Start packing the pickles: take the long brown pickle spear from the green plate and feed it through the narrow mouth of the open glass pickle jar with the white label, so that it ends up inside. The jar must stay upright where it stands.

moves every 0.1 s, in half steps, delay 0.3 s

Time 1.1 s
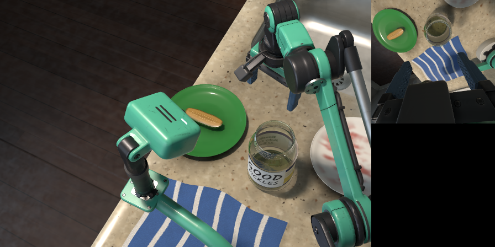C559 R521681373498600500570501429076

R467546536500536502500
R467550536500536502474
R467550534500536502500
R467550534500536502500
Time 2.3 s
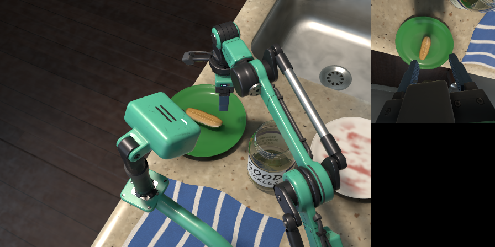C559 R501712394495600501500501400050

R488562513500534502500
R493560509500532500500
R495550505500526500500
R498536502500520502500
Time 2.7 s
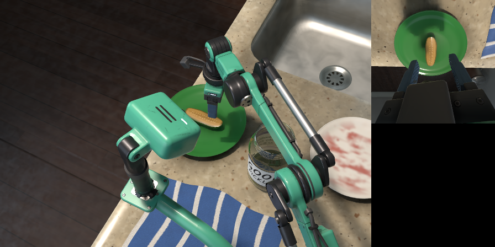C559 R497726398494600502473500404050

R500520500500512502500
R502508500
hold
hold
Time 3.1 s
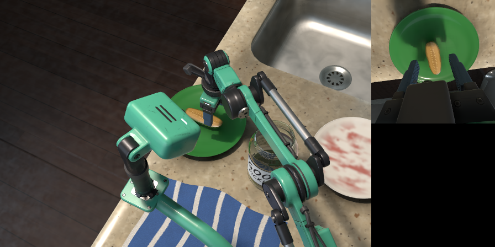C559 R496736399494600503454500411050

R500502500
R498518500
R498534502
R500544502
R500544502500502498492
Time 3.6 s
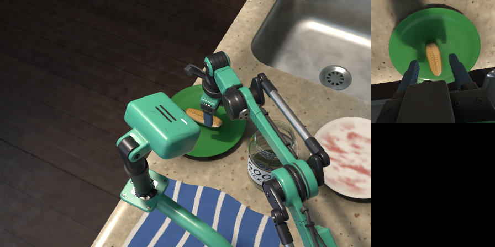C559 R496738399494600503453500412050

R500538500
R500528500
R500514500
R500504500500498500492
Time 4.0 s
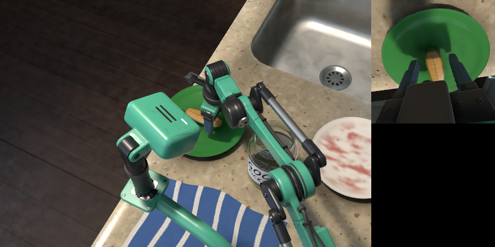C559 R496746399494600503452500412050

hold
R500500500500500500492
hold
R500500500500500500492
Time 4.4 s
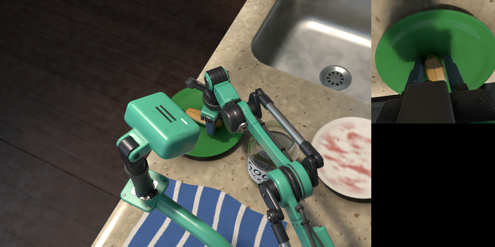C559 R496750399495600503452500412034

R500496500
R502480498500500500492
R505460495498498498500
R514438488493490489500
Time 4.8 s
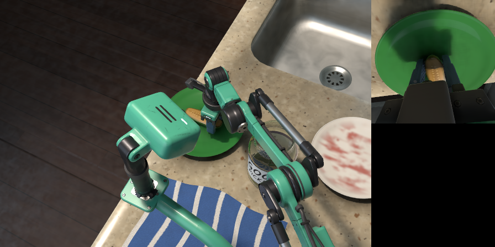C559 R496750399494600503452500412028

R523422479491484479500
R530420473489480474500
R532424472489480472500
R534428472490480470500
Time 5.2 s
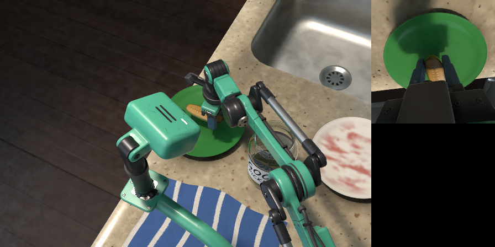C559 R497742398498600501455500411027

R534432472490478468500
R536432472490478468500
R534432472492480469500
R534430472494480469500
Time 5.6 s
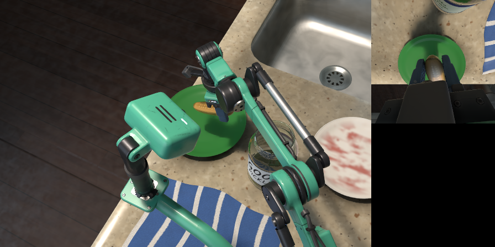C559 R504725392518598495469501405027

R531432476496478469500
R529436477496480469500
R527440481498482471500
R520452486499486478500
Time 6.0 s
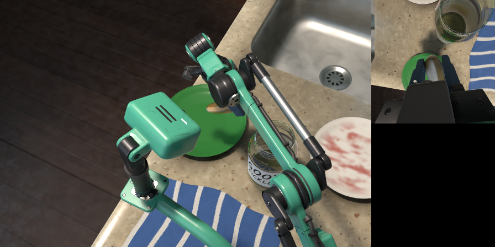C559 R511710386541591494484500401027

R513468492500490486500
R506484497
hold
hold
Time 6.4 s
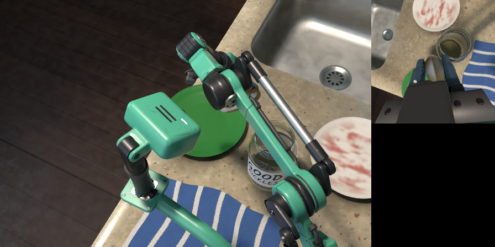C559 R517698382559581499498500400027

hold
R507496493501496494500
R518492486502492486500
R529488477502486480500
R536486472503484474500
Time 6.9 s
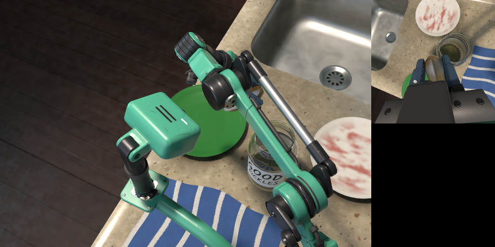C559 R517696382561579500500500400027

R542486467504482470500
R545490465504480468500
R540502469504480470500
R533516474504482470500
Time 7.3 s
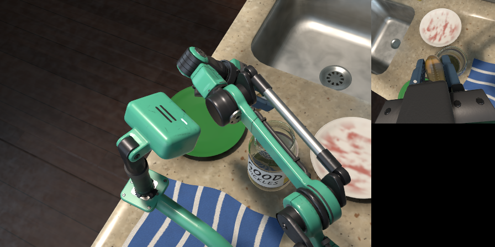C559 R522694378569572506508502400027

R518530486503486478500
R505538495500492486500
R494544499499496494500
R490544499
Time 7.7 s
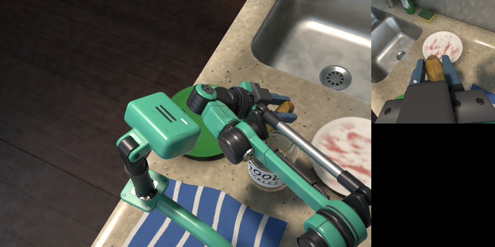C559 R532694371583552521524501403027

R490542499
R490538497
R490536497
R490530499
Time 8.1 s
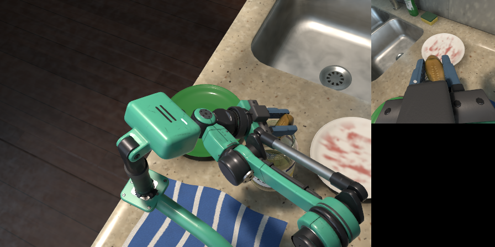C559 R531703370585546525528499404027

R490524499
R492520497
R496512498
hold
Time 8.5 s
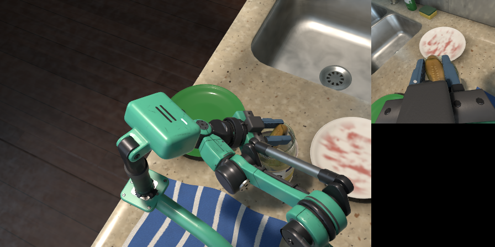C559 R529711370585546525528499404027

hold
R500500500500500500510
R500500500500500500505
hold
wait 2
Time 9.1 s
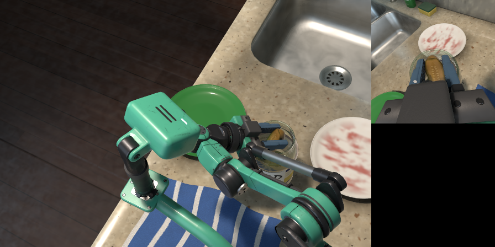C559 R528713369585547525528499404027

hold
R500496500
R500482500
R500462502
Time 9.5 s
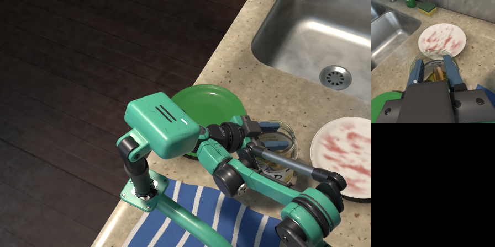C559 R528713369585547525528499404032

R497436506
R493418511500500500540
R483418522502500500540
R476426533502500498540
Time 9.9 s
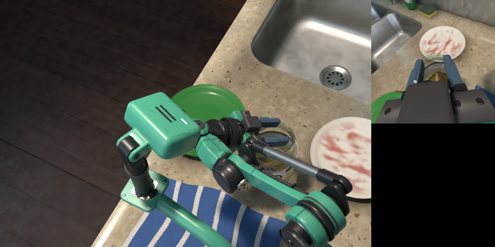C559 R528707370585547525528499404032

R476448533500500498540
R481468526
R488484513
hold
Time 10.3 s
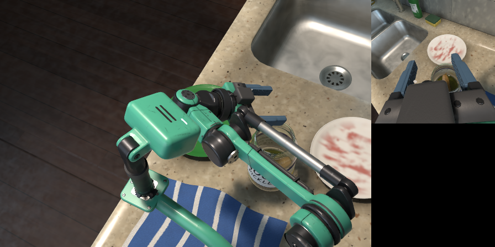C559 R524691375585546525528500404068

hold
hold
hold
hold
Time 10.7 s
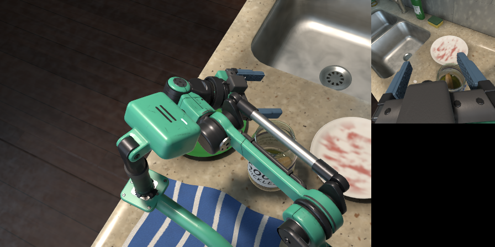C559 R522688377585546525528500404075

hold
hold
hold
hold
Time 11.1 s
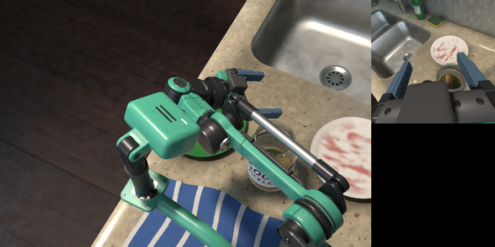C559 R522688377585546525528500404075

hold
hold
hold
hold
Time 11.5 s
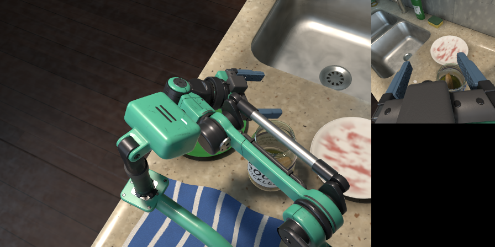C559 R522688377585546525528500404075

hold
hold
hold
hold
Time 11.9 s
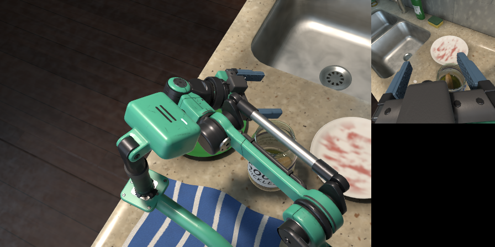C559 R522688377585546525528500404075

hold
hold
hold
hold
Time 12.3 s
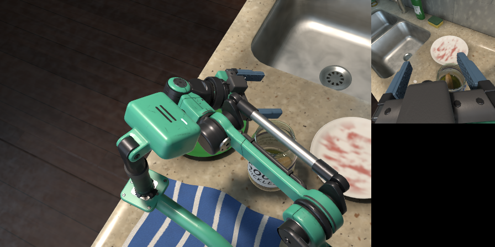C559 R522688377585546525528500404075

done
